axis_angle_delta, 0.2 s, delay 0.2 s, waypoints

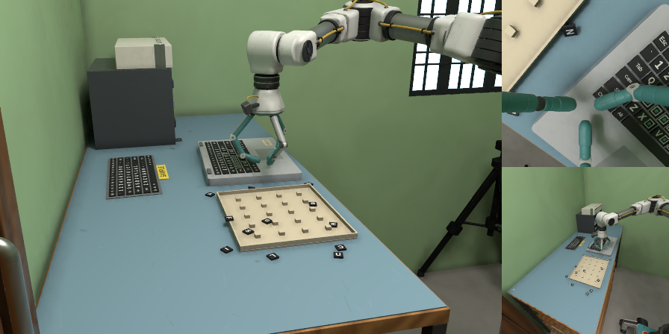R 541 -349 23, 0 0 -100, 25 -97 0, 23, tips 0 -18 168, 16 9 167, -16 9 167. Base. Camera 796 733 415, -19 -93 -33, -98 20 0

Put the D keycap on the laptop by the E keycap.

position: -8.1 6.4 -1.4; rotation: 0.01 0.03 1.00 10.0; gripper: 2.4; thumb: 0.0 0.0 0.0; index: 0.0 0.0 0.0; middle: 0.0 0.0 0.0
base: -0.1 0.0 0.0
